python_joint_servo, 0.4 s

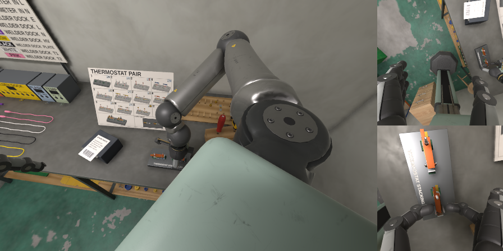R joints 89 57 -119 141 -76 -33 -123, 324 -277 51, 15 -10 -98, 42 -89 15, 21, tips 0 -20 129, 23 100 132, 0 18 131, -23 102 129. L joints 147 28 -111 120 -71 46 -89, 398 102 402, 0 0 -100, 0 -100 0, 126, tips 0 76 145, 23 -74 147, 0 -74 147, -23 -74 147. Torso joints 774. Base. Head -52 52. Camera 100 -60 674, 38 -48 -79, -79 -62 0
right.servo_j([1.553, 1.002, -2.075, 2.466, -1.320, -0.570, -2.152])
right.gripper.move(0.021)
right.move_thumb(0.000, -0.020, 0.129)
right.move_index(0.023, 0.100, 0.132)
right.move_middle(0.000, 0.018, 0.131)
right.move_ring(-0.023, 0.102, 0.129)
left.servo_j([2.560, 0.484, -1.934, 2.102, -1.233, 0.808, -1.545])
left.gripper.move(0.126)
left.move_thumb(0.000, 0.076, 0.145)
left.move_index(0.023, -0.074, 0.147)
left.move_middle(0.000, -0.074, 0.147)
left.move_ring(-0.023, -0.074, 0.147)
torso.move(0.774)
base.move(0.000, 0.000, 0.000)
head.move(-0.907, 0.909)

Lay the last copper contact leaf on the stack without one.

right.servo_j([1.553, 1.005, -2.069, 2.460, -1.310, -0.548, -2.181])
right.move_thumb(0.000, -0.020, 0.130)
right.move_index(0.023, 0.103, 0.128)
right.move_middle(0.000, 0.019, 0.131)
